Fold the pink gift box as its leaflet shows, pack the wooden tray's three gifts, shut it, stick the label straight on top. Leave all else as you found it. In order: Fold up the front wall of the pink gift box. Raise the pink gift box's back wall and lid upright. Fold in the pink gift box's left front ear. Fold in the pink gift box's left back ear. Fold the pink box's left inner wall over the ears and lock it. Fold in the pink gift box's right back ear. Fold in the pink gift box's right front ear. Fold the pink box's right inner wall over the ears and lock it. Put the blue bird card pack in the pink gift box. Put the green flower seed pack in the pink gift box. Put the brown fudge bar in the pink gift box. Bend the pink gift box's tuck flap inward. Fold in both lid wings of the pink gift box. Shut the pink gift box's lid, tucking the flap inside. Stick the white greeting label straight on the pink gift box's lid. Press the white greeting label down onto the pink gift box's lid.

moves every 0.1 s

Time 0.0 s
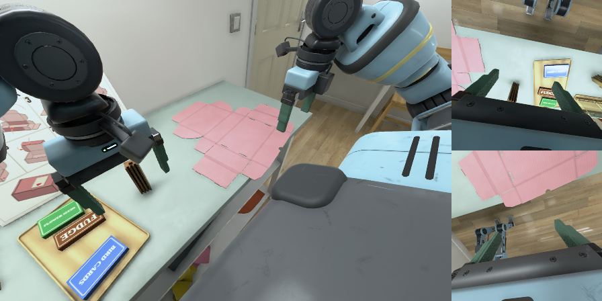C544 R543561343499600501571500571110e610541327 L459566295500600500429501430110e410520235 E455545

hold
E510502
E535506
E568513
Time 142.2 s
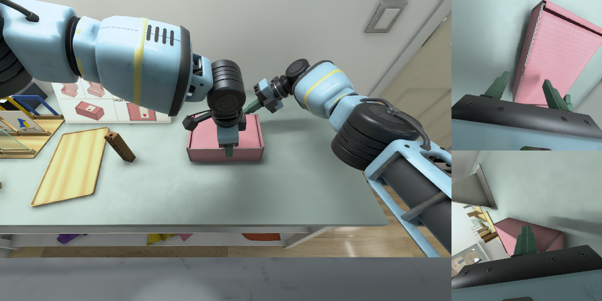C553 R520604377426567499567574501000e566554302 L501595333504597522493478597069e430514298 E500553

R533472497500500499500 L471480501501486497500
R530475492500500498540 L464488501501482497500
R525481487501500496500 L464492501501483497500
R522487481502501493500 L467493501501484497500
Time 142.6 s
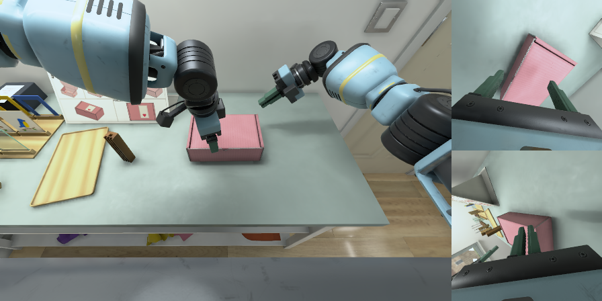C553 R533593374428569500569572502014e587549299 L487589334504597525470477593091e417508294 E500553

R519492477502501492500e545485484 L470494501501485497500e476492489
R519492474502501491500e542482481 L467492502502484497500
R523491466502501489500e544480477 L459491503502481496500
R525491460502501487500e543478474 L453491504502479496500e463501483
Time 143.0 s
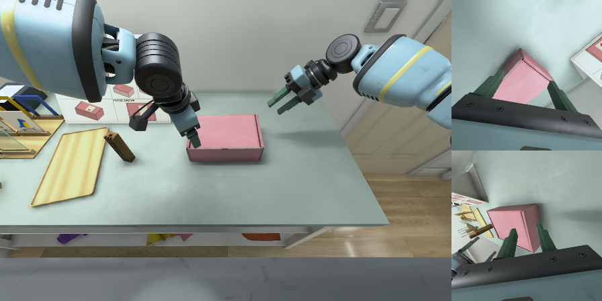C553 R542589362439579503579561502040e607542290 L472585335502596528447477581091e404505288 E500553

R527489458503501486500 L451490505502479496500e458511482
R527489458503501485500 L450491507502479496500e460511480
R528488458503501485500 L449491509501480496500e466506478
R528488457503501485500 L449491510501480496500e467512479
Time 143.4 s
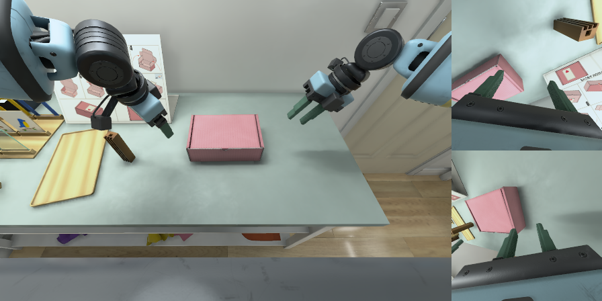C553 R553584344457590509590543502040e622532277 L450581338499595531423480560091e388509280 E500553

R528489458503501485500 L450492510502481496500e469517480
R526489462502501485500 L449493511502481497500e473512479
R521492469501501488500 L449493511502481497500e479507480
R515493479501500492500 L450492512502482497500e482506481
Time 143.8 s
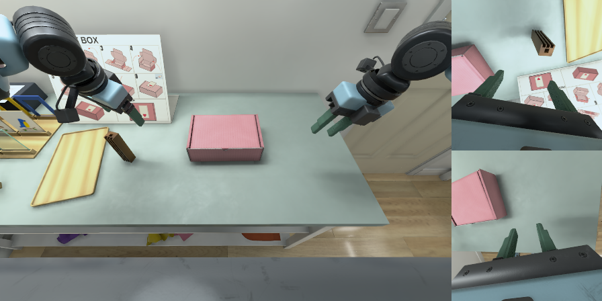C553 R564580328475596513597525502040e631528266 L428578342495594533408483535091e376514271 E500553

R507497490 L450493512501482496500e483508482
L450493511501482496500e484512484
R500500501 L450492512502481497500e486513486
L449493511502481497500e490509489
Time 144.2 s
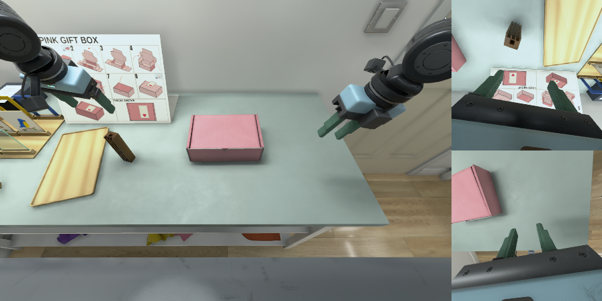C553 R566579325478597514598521502040e632527264 L406574347492594533401488508091e369519264 E500553

R500500500 L450492511502481497500
L450492511502481497500
L449493511502482496500
L449492512502482496500
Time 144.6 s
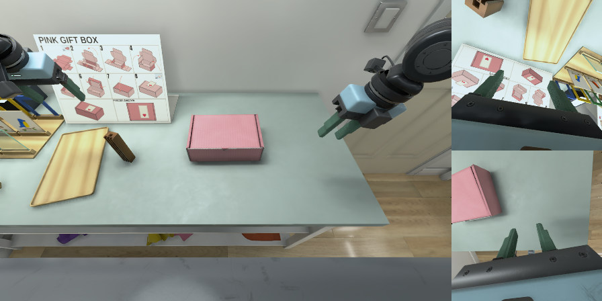C553 R566579325478597513598522502040e632527264 L384571352488594533402494480091e366521260 E500553

L450493511502481497500e501499502
L454493510502483497500e503496505
L463494508501486498500
L476496505501491499500
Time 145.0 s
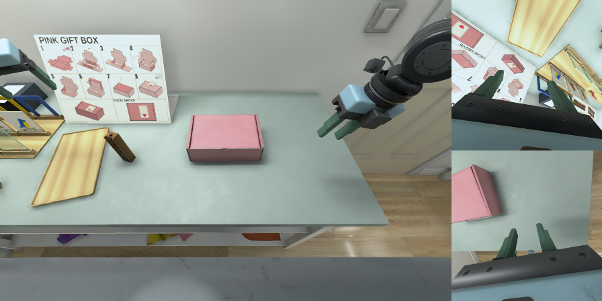C553 R566579325478597513598521502040e632527264 L364568356485594531410500456091e367521262 E500553

L489498503501496500500
hold
L500500500500500500500
hold
hold
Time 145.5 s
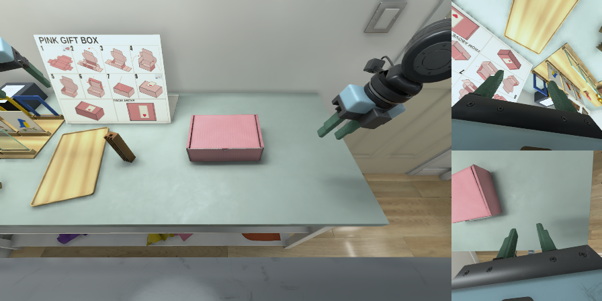C553 R566579325478597513598522502040e632527264 L361568357484594531412500453091e367521262 E500553

hold
B499501499
B498504498
B498506498
L499500500 B498508497
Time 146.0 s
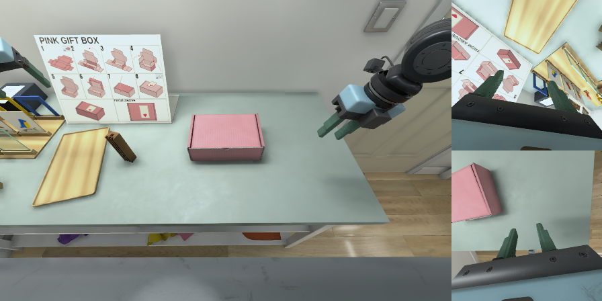C553 R566579325478597513598522502040e632527264 L361568357484594531412500453091e367521262 E500553

B497511496
B496513494
B495515494
B495517493
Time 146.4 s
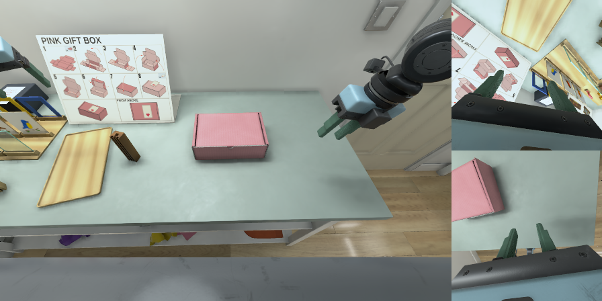C553 R566579325478597513598522502040e633527265 L361568357484594531412500453091e368521262 E500553

B494519492
B493521491
B493523491
B493525490
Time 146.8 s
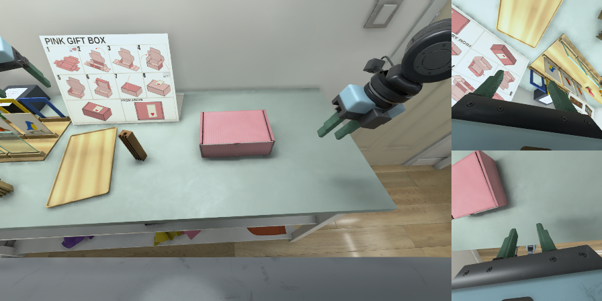C553 R566579325478597513598522502040e633527265 L361568357484594531412500453091e368521262 E500553

B492526489
B491528488
B491530488
B490531487
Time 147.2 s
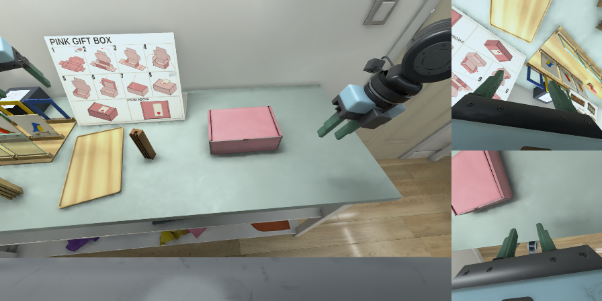C553 R566579325478597513598522502040e633527265 L361568357484594531412500453091e368521262 E500553

B490533487
B490534486
B489535485
B489536485
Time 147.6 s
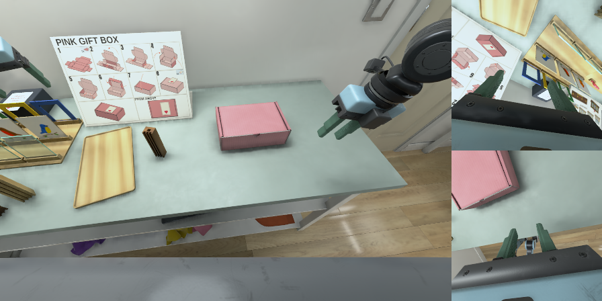C553 R566579325478597513598522502040e634527265 L361568357484594531412500453091e369521262 E500553

B489538485
B489538485
B488539484
B488539483
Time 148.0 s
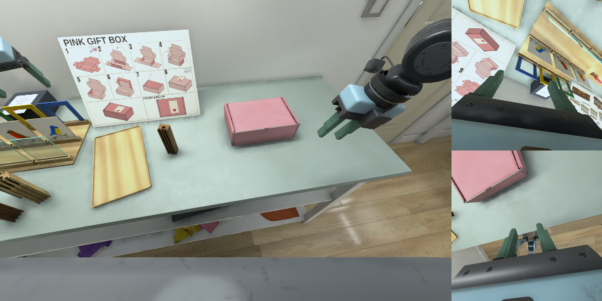C553 R566579325478597513598522502040e634527266 L361568357484594531412500453091e369521262 E500553

B488540483
B488541483
B487541483
B487541483
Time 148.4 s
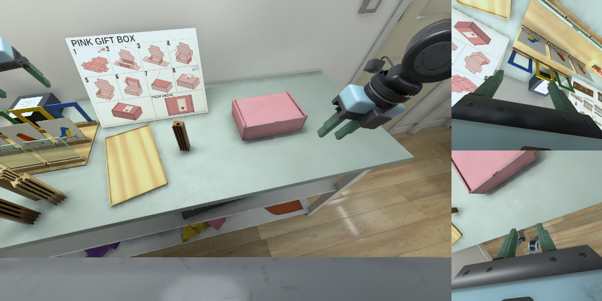C553 R566579325478597513598521502040e634527266 L361568357484594531412500453091e369521262 E500553

B488541484
B488541484
B488540483
B488540483
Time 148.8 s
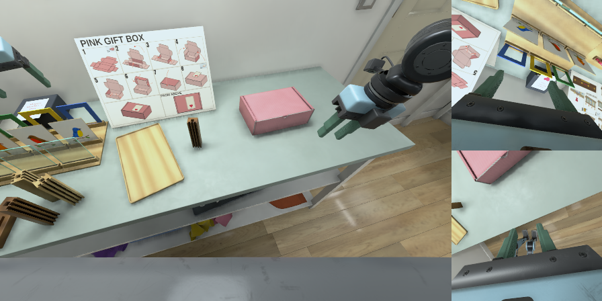C553 R566579325478597513598521502040e634527266 L361568357484594531412500453091e369521262 E500553

B488539484
B488539484
B488538484
B489538484
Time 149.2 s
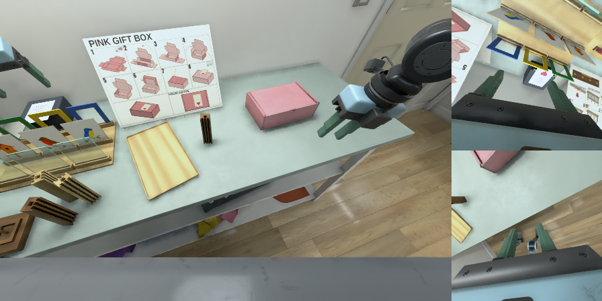C553 R566579325478597513598522502040e634527266 L361568357484594531412500453091e369521262 E500553

B489537485
B489535486
B489535486
B490533486
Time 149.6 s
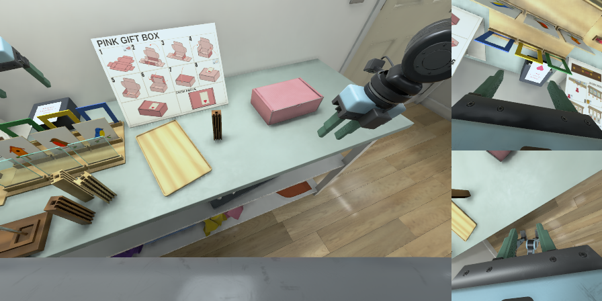C553 R566579325478597513598522502040e633527265 L361568357484594531412500453091e369521262 E500553

B491532487
B491530488
B491529488
B491527489
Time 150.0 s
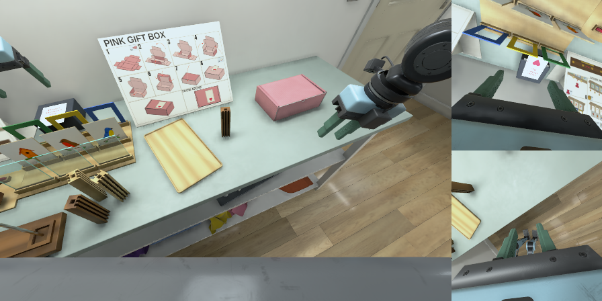C553 R566579325478597513598522502040e633527265 L361568357484594531412500453091e368521262 E500553

B492525489
B493523490
B494521491
B494520492
